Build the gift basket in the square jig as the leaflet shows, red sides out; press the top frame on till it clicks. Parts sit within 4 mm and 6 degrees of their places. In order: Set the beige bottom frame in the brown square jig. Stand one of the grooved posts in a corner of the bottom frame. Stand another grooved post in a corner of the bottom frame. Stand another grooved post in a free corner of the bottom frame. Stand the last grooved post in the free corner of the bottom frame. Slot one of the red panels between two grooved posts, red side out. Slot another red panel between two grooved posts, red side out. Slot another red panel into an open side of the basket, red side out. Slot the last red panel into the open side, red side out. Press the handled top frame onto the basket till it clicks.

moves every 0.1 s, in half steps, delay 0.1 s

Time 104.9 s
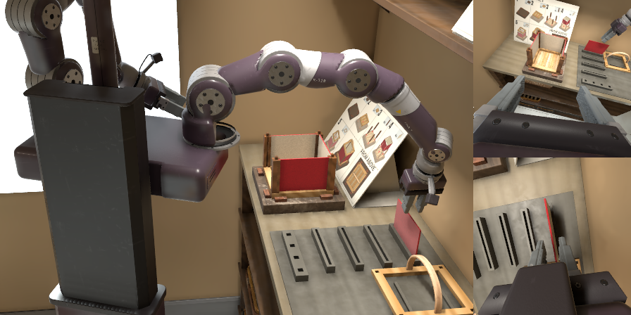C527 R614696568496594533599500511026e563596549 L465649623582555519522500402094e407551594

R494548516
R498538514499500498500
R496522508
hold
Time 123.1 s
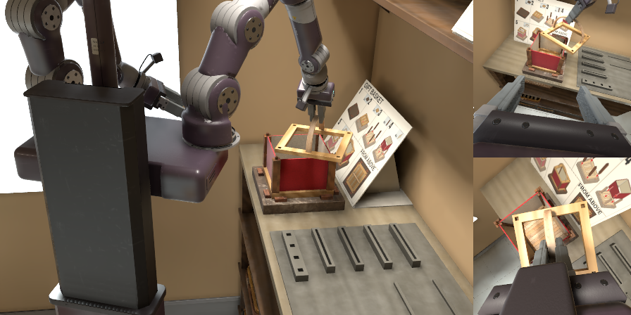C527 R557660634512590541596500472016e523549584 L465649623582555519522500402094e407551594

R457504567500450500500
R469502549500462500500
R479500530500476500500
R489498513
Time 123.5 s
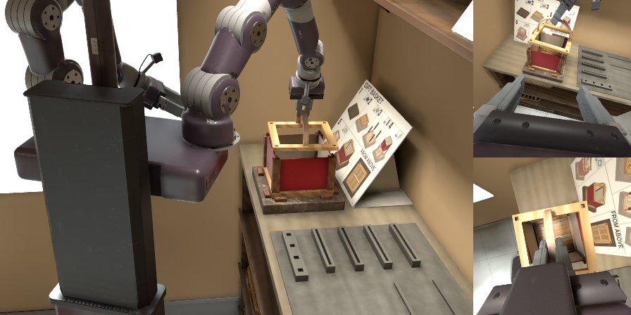C527 R548662649496591541600500508016e523554592 L465649624582555519522500402094e407551594

R494498502503496500500
hold
hold
hold
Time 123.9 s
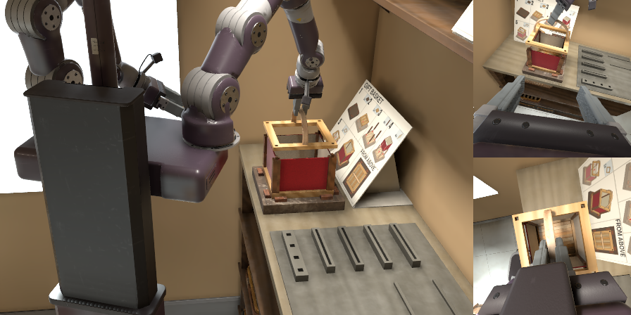C527 R548662650495590542599500512016e523554592 L465649623582555519522500402094e407551594

R499500498
R500504500
R500508500
R497508500
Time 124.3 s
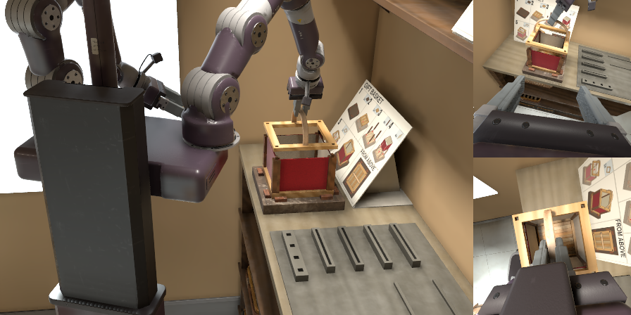C527 R548663650495590542599500512016e524555593 L465649623582555519522500402094e407551594

R497508500
R497508500
R499510498
R499510498499502498500
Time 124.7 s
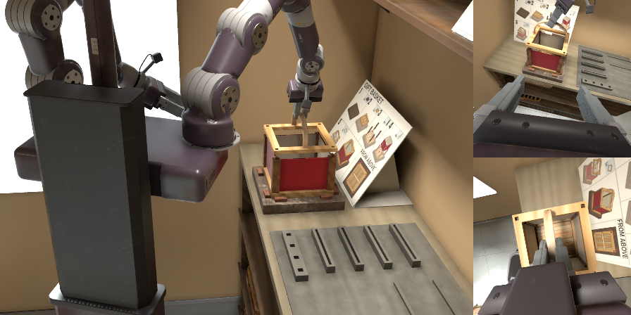C527 R548665650495590542599500512016e524556594 L465649623582555519522500402094e407551594

R499508498
R497508500
R496508498
R498508497
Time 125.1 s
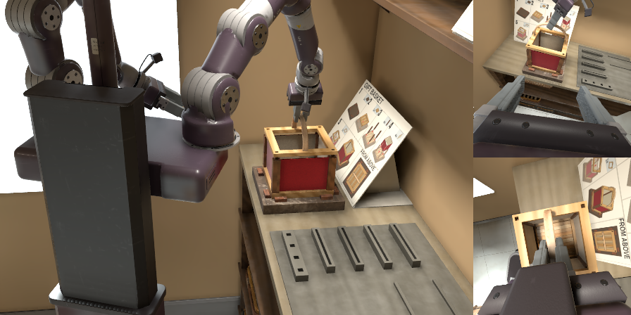C527 R548668650496591542599500511016e525558595 L465649623582555519522500402094e407551594

R498510497
R499510498
R497510500
R499498498
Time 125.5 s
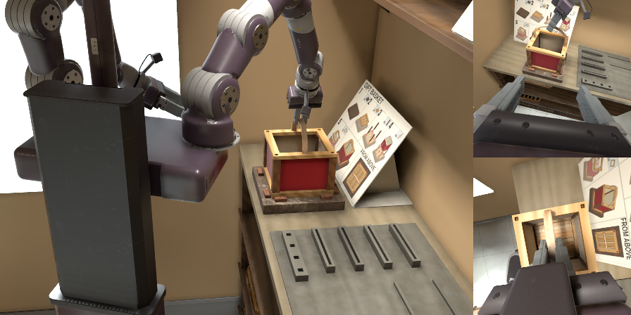C527 R548670650495591542599500511016e525559596 L465649623582555519522500402094e407551594

hold
R498498501
hold
hold
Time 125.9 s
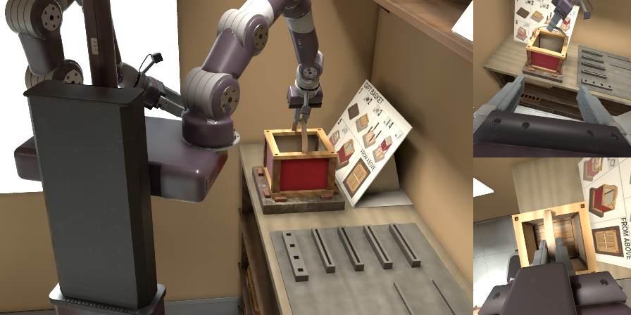C527 R548669650495591542599500511016e525559596 L465649623582555519522500402094e407551594

hold
hold
R498504497
R498508497
R499514498
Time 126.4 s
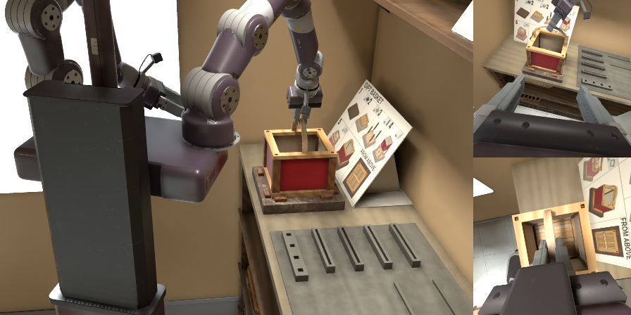C527 R548670650496591542599500511016e525560596 L465649623582555519522500402094e407551594

R497518500
hold
hold
hold
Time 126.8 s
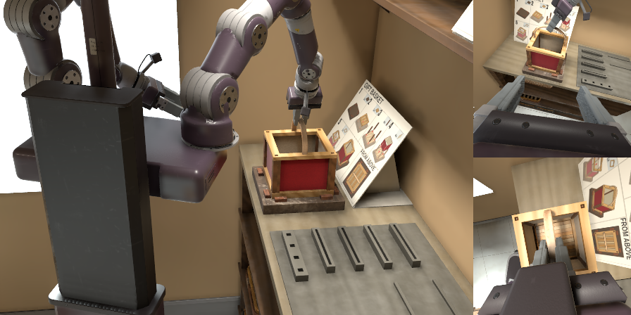C527 R548670650496590543599499511016e526560596 L464649623582554519522500402094e407551594

hold
R497510500
R497504500
R497496500
R497492500
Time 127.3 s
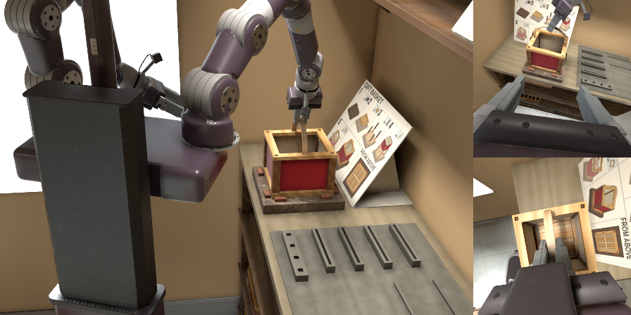C527 R548670650496590543599499511016e526560596 L465649623582555519522500402094e407551594

R497490500
hold
R498492497
hold
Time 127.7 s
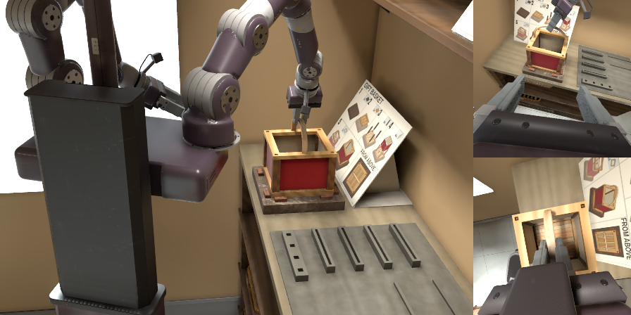C527 R548670651496591541599500511016e525559596 L465649624582555519522500402094e407551594

hold
hold
R498498497
R498500497500500500528
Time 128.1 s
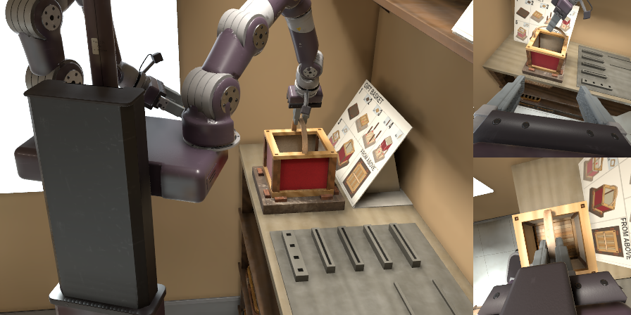C527 R548670650495591542599500511016e525559596 L465649623582555519522500402094e407551594

hold
R496500498
hold
R498496497
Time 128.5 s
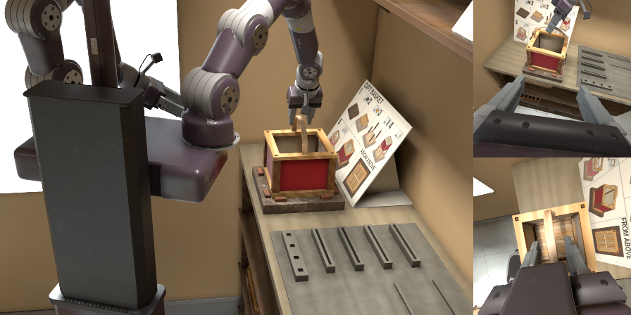C527 R548670650495591542599500511044e525559596 L465649623582555519522500402094e407551594

R500476486
R497452475500500500513
R480434468
R458428466500500500517
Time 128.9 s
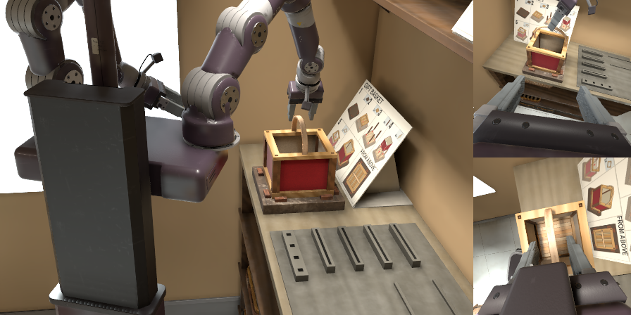C527 R548663647495591542599500511057e524556593 L465649624582555519522500402094e407551594

R439432470
R429438472500498500512
R427446476
R432452477500500500513
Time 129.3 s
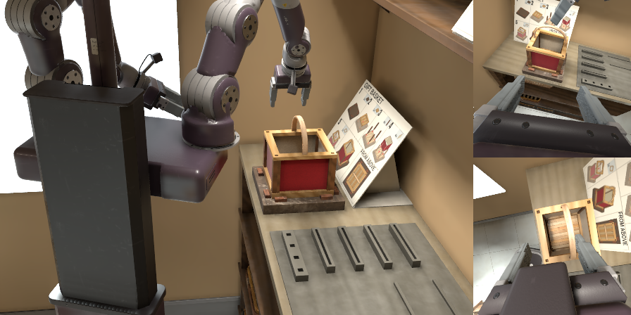C527 R536650642496591542599500511082e514544584 L465649623582555519522500402094e407551594

R450464482
R469476488
R485490493
hold
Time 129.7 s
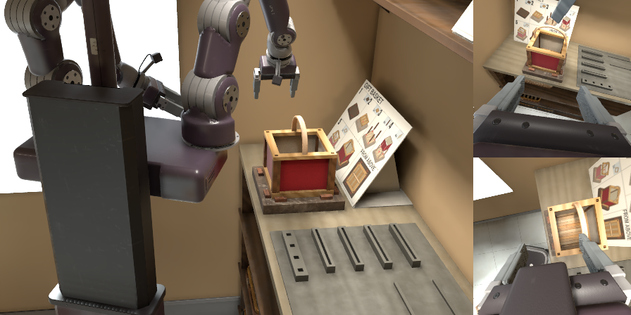C527 R527643639496591542599499510094e506537578 L465649623582555519522500402094e407551594

hold
hold
hold
hold
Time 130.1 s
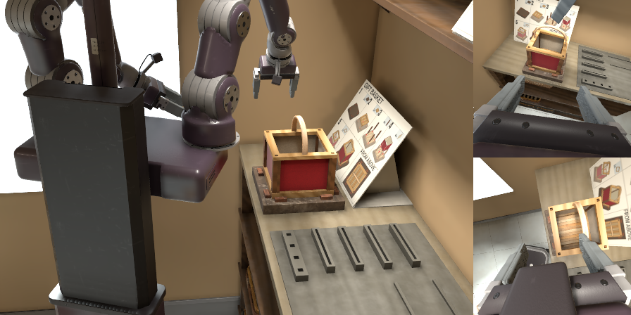C527 R527644639496591542599500511094e505537578 L465649623582555519522500402094e407551594

hold
hold
hold
hold
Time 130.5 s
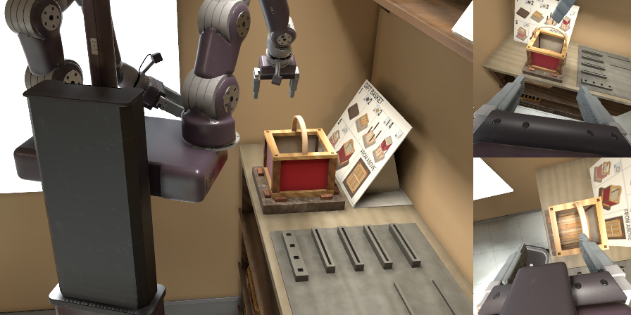C527 R527644639496591542599500511094e505537578 L465649623582555519522500402094e407551594

hold
hold
hold
hold
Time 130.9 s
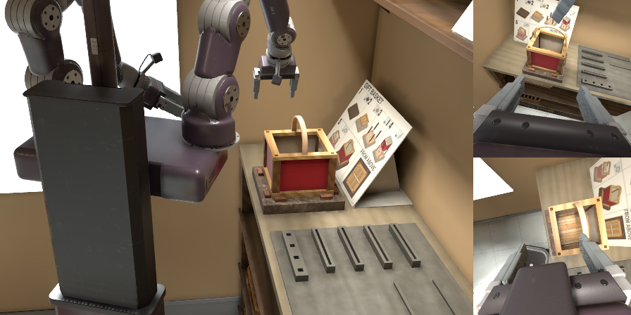C527 R527644639496591542599500511094e505537578 L465649623582555519522500402094e407551594

done
